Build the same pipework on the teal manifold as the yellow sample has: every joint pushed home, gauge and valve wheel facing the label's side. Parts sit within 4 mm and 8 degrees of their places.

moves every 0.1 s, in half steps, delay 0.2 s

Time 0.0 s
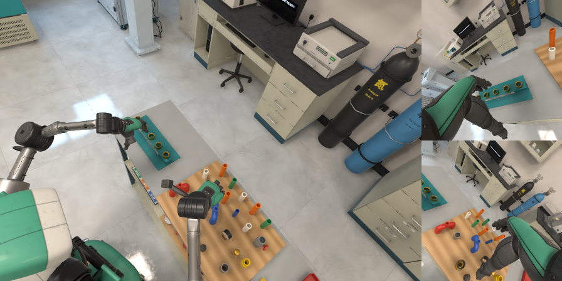C555 R523696320500600499556501583096t515488623i521606624m504606625r487607622l472604602e513701234 L452718391500600500444500417096t515512623i521394624m504394625r487393622l472396602e361707377

hold
L492488494500508500500
L482470489500520500500
L469454483500530500500
R498498498 L465446479500536500500
L463442479500538500500
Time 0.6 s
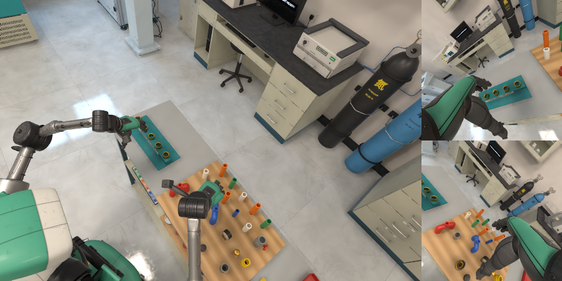C555 R523696320500600499556501583096t515488623i521606624m504606625r487607622l472604602e513701234 L449713389499600500434499425096t515512623i521394624m504394625r487393622l472396602e358706377

L463442477500540500500
L463444479500540500500
L463444477500540500500
L461442477498538500500
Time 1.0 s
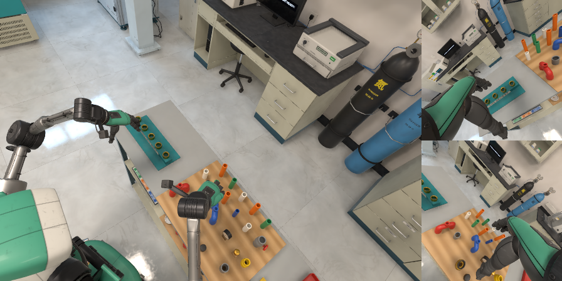C555 R523696320500600499556501583096t515488623i521606624m504606625r487607622l472604602e513701234 L442702385500600500416500445096t515512623i521394624m504394625r487393622l472396602e353704376

L461442477498538500500
L463442479500538500500e492478492
L465444479500538500500
L467448481500536500500
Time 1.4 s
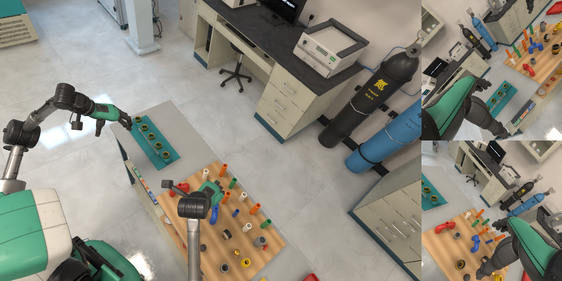C555 R523696320500600499556501583096t515488623i521606624m504606625r487607622l472604602e513701234 L434690380500600500405500470096t515512623i521394624m504394625r487393622l472396602e352701376

L469454481500532500500
L478468487500522500500
hold
L498496498
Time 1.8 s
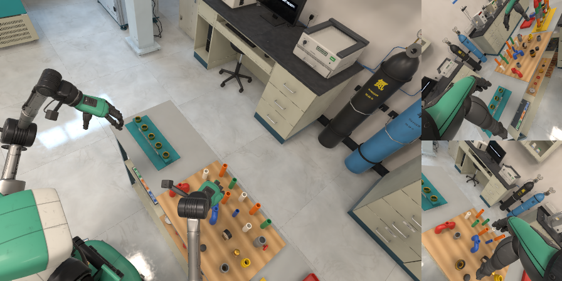C555 R523696320500600499556501583096t515488623i521606624m504606625r487607622l472604602e513701234 L428681377500600500400500492096t515512623i521394624m504394625r487393622l472396602e352698374

L500500500500500502500
hold
hold
R500498500 L500498500
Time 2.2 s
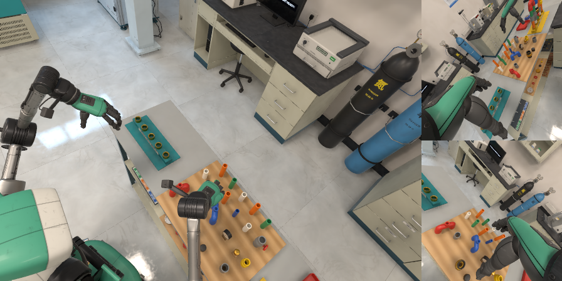C555 R523696320500600499556501583096t515488623i521606624m504606625r487607622l472604602e513701234 L428681377499600500400499493096t515512623i521394624m504394625r487393622l472396602e352698374

R498488498e500496502 L500488498e506496500
R498476496e500488506 L498476496e512488498
R496462496502500498500e498474504 L498462494e514476494
R496454496e496466506 L496454496e514468492
R498442496e494458510 L498442496502500498500e518458487
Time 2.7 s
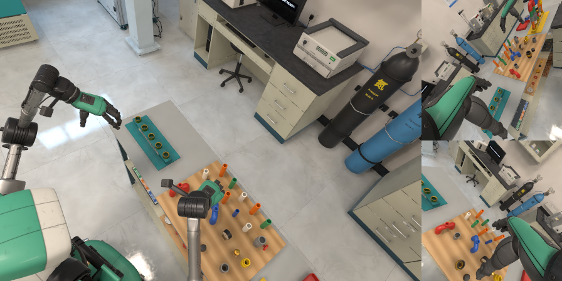C555 R522693320500600500556501583096t515488623i521606624m504606625r487607622l472604602e513699235 L428677376500600500400500493096t515512623i521394624m504394625r487393622l472396602e355695373

R500452498e494460508 L498452498e510460490
R500460500e494462502 L500460500e506464490
R500464502e494462500 L500464502e504464490
R500464500e494464500 L500464500e506464490
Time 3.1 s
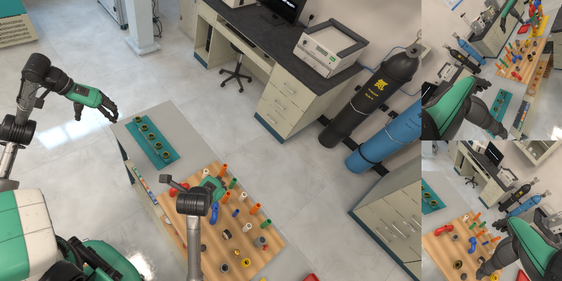C555 R522682319500600500556500583096t515488623i521606624m504606625r487607622l472604602e512690236 L427667376501600501400501493096t515512623i521394624m504394625r487393622l472396602e357687371

R500466500e496468500 L500468500e504468490
R500466500e496466500 L500466500e504466490
R500462500e496462498 L500464500e504464490
R500456500e494456500 L500456500e506456488
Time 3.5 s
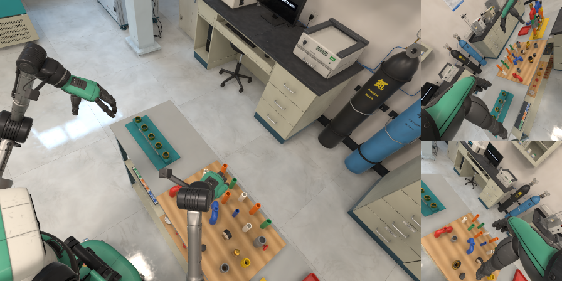C555 R522675319500600500556500583096t515488623i521606624m504606625r487607622l472604602e511683237 L427660376500600501400501493096t515512623i521394624m504394625r487393622l472396602e358680369

R500458500e494456500 L500458500e504458488
R500464500e494462500 L500462500e504462490
R500470500e496468500 L502470502e504470492
R500468502e496468502 L502468502e506466492
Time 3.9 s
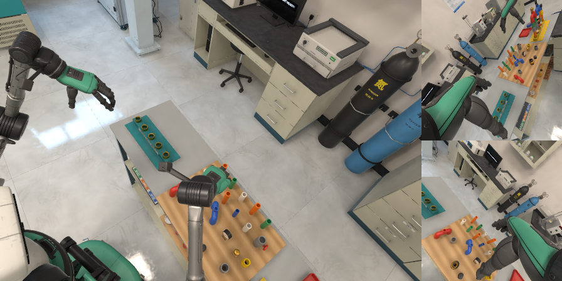C555 R522667319500600500556500583096t515488623i521606624m504606625r487607622l472604602e510675237 L427652376500600501400501493096t515512623i521394624m504394625r487393622l472396602e358672367

R500468502e496466502 L500468502500500502500e504466492
R500462500e496462502 L500464500e506464492
R500458500e494458502 L500458500e506460492
R502460502498500502500e496458502 L500460500e508462492
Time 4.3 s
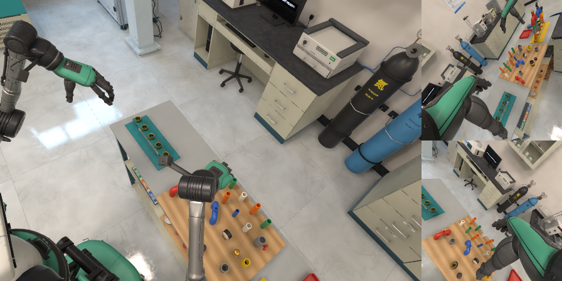C555 R522660320500600500556500583096t515488623i521606624m504606625r487607622l472604602e509668237 L427645376500600501400500493096t515512623i521394624m504394625r487393622l472396602e359665365

R502472502e498464498 L502472502498500500500e506472496
R502484502 L502484504e508484498
R502496502 L502496504e508496500
hold
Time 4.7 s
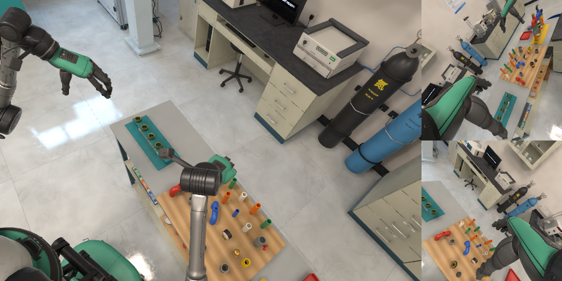C555 R522653320499600499556501583096t515488623i521606624m504606625r487607622l472604602e508661237 L428638376500600500400500493096t515512623i521394624m504394625r487393622l472396602e361659364

R500498502
hold
hold
hold
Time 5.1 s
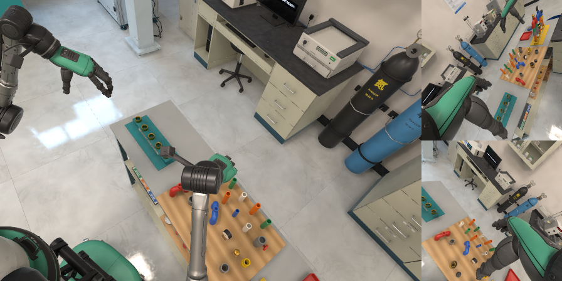C555 R523653320499600499556501583096t515488623i521606624m504606625r487607622l472604602e508661237 L428638377500600500400500493096t515512623i521394624m504394625r487393622l472396602e361660364

B502501502
B507504505
B513508510
B518512515
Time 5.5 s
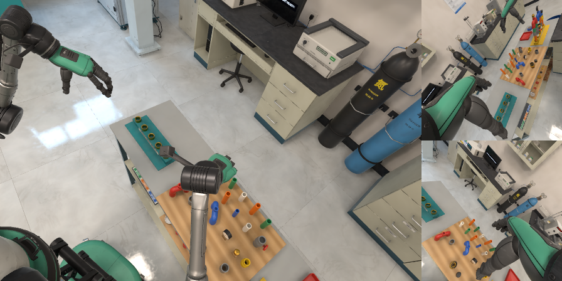C555 R522653321499600499555501583096t515488623i521606624m504606625r487607622l472604602e508661239 L427638377500600500400500492096t515512623i521394624m504394625r487393622l472396602e361659365

B523515520
B528518524
B533520527
B536522530
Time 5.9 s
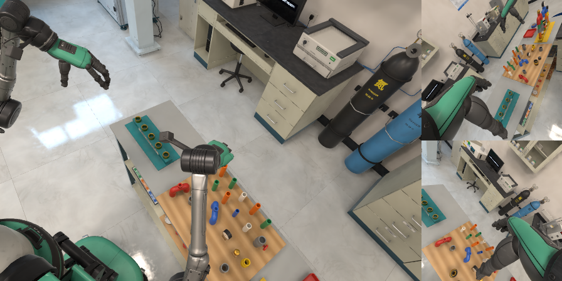C555 R520653336499600499551501586096t515488623i521606624m504606625r487607622l472604602e509661256 L422638388500600500401500488096t515512623i521394624m504394625r487393622l472396602e356659374

B538524532
B539526533
B540526534
B540526534
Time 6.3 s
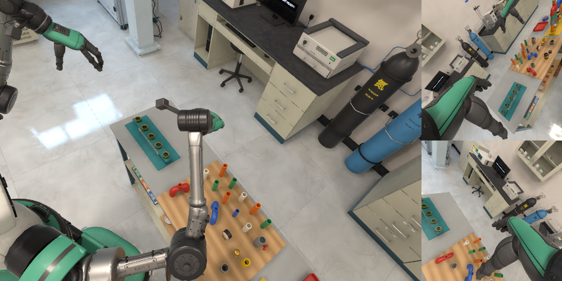C555 R513653365499600499544501590096t515488623i521606624m504606625r487607622l472604602e510661284 L412638408500600500402500479096t515512623i521394624m504394625r487393622l472396602e346659388

B539525533
B537524531
B534521529
B531519526
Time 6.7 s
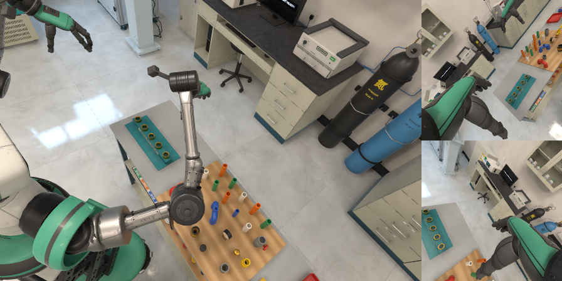C555 R502653396500600499535501594096t515488623i521606624m504606625r487607622l472604602e507661314 L397638429500600500405500470096t515512623i521394624m504394625r487393622l472396602e334659403

B527516522
B521513517
B515510513
B510506508
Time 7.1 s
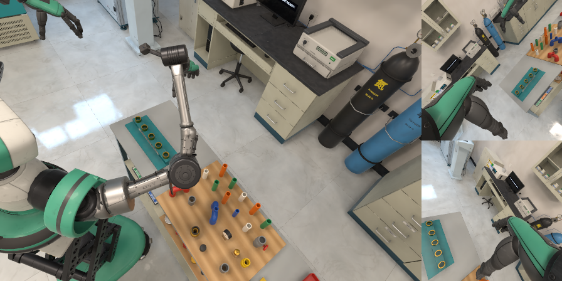C555 R493653418500600499529501596096t515488623i521606624m504606625r487607622l472604602e503661335 L386638444500600500407500464096t515512623i521394624m504394625r487393622l472396602e325659412

hold
hold
hold
hold
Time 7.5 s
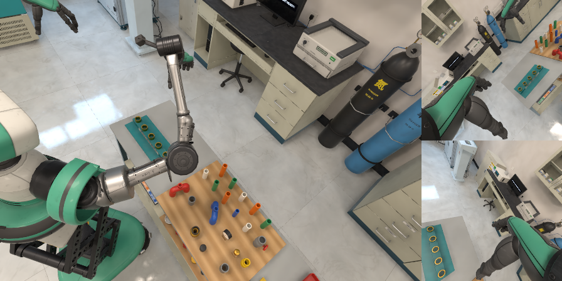C555 R490653424500600499527501596096t515488623i521606624m504606625r487607622l472604602e502661339 L382638448500600500408500462096t515512623i521394624m504394625r487393622l472396602e323659414

hold
hold
hold
hold
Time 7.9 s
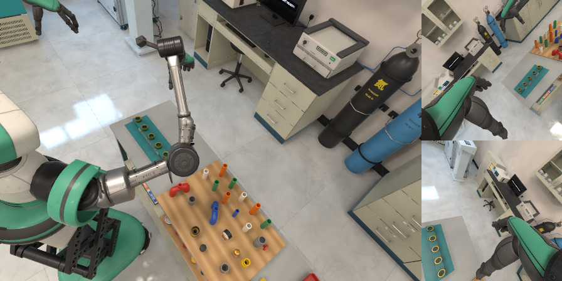C555 R490653423500600499527501596096t515488623i521606624m504606625r487607622l472604602e502661339 L382638447500600500408500462096t515512623i521394624m504394625r487393622l472396602e323659414

hold
hold
Rr500498500
Ri501500500m501500500r500475500l501490505
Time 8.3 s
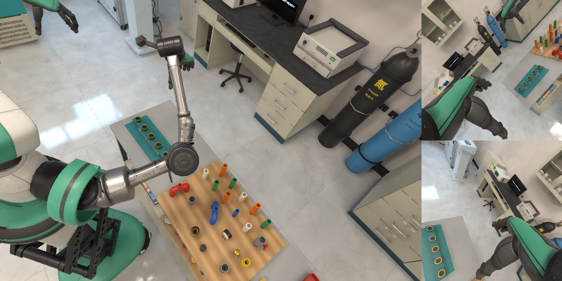C555 R490653423500600499527501596096t515488623i521606624m504606625r487607622l472604602e502661339 L383638447500600500408500462096t515512623i521394624m504394625r487393622l472396602e323659414

Ri502500500m502500500r501445484l504460505
Ri502500500r502441459l507438483
Rr502463446l506449456
Rr501488463l503477457
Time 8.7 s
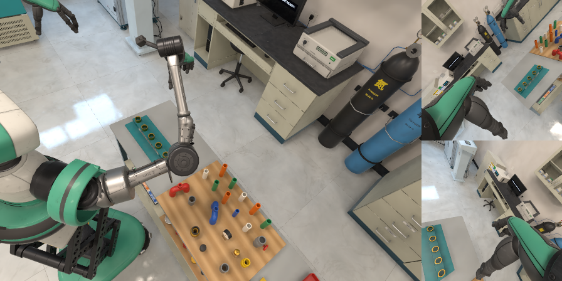C555 R490653423500600499527501596096t515488623i523605624m506606625r488552605l476562606e502661339 L382638447500600500408500462096t515512623i521394624m504394625r487393622l472396602e323659414

Rr501499485l500498474
Rr501500496l500500494
Rl501500498
R498500500500500502500r500500499l501500498
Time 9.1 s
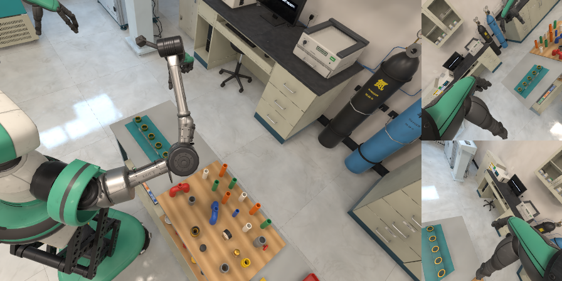C555 R490653423500600499527501596096t515488623i523606624m506606625r490540568l478539562e502661339 L382638447500600500408500462096t515512623i521394624m504394625r487393622l472396602e323659414

R492502502502500506500
R484504504504500514500
R474504507507500522500l500500499e506506488
R466502507509502530500e506502488
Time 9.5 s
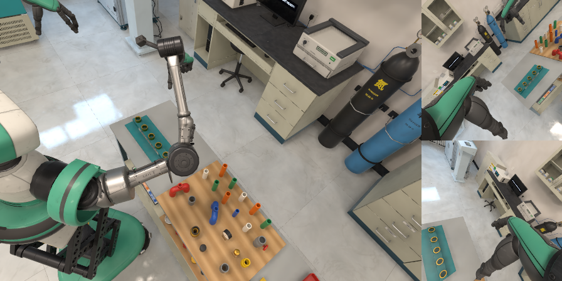C555 R488654423495600500527501596096t515488623i523606624m506606625r490540566l479539560e503661339 L382638447500600500408500462096t515512623i521394624m504394625r487393622l472396602e323659414

R458502507509502536500e507506484
R450500508509502546500e509512480
R442494506510504556500e509510480
R438490502506506564500e511516474
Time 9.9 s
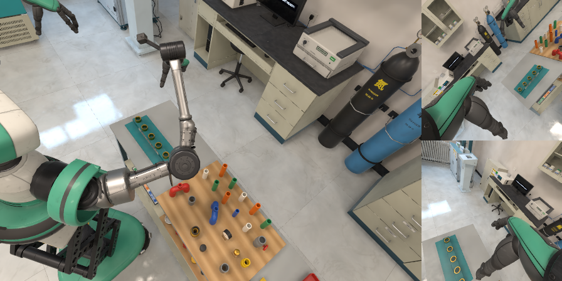C555 R479654425471596507528502596096t515488623i523606624m506606625r490540566l479539560e504662336 L382638447500600500408500462096t515512623i521394624m504394625r487393622l472396602e323659414

R434480498502508574500e511518472
R432468496499510584500e511514468
R436456490495512592500e511518468
R446442486487512600500e511518462
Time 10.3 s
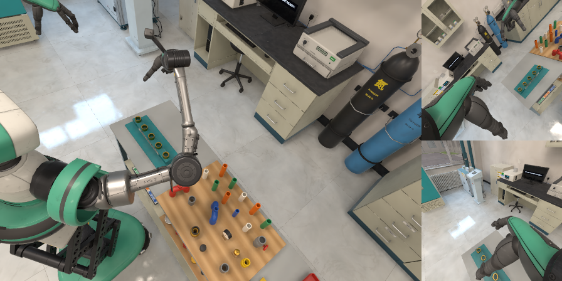C555 R462648426425565512530517594096t515488623i523606624m506606625r490540566l479539560e506665331 L382638447500600500408500462096t515512623i521394624m504394625r487393622l472396602e323659414

R459432483479514609500e511520460
R478422485472514617500e509518460
R498416488466514623500e507516458
R524416491458512629500e507516456
